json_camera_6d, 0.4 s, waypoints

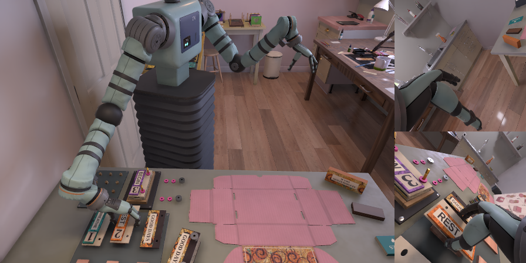R -224 281 760, 2 82 57, 100 1 -5, 54, tips 13 7 104, 20 74 106, 5 73 106. L 467 -277 1096, 2 82 57, -92 -21 34, 81, tips 13 10 103, 18 -89 104, 3 -90 105. Base. Camera 1519, -3 -82 -57
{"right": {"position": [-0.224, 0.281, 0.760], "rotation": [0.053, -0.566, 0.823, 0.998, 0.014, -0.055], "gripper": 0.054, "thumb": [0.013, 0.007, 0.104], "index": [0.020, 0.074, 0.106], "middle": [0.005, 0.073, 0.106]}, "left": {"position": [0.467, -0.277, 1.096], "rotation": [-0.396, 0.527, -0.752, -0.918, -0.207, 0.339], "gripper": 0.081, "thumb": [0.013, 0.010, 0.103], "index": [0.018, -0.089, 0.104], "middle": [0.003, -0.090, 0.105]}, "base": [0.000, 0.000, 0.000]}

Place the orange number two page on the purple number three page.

{"right": {"position": [-0.224, 0.265, 0.752], "rotation": [0.053, -0.568, 0.821, 0.998, 0.007, -0.059], "gripper": 0.039, "thumb": [0.013, 0.011, 0.104], "index": [0.020, 0.073, 0.106], "middle": [0.005, 0.071, 0.105]}, "left": {"position": [0.467, -0.277, 1.096], "rotation": [-0.396, 0.527, -0.751, -0.918, -0.206, 0.339], "gripper": 0.081, "thumb": [0.013, 0.010, 0.103], "index": [0.018, -0.089, 0.104], "middle": [0.003, -0.090, 0.105]}, "base": [0.000, 0.000, 0.000]}
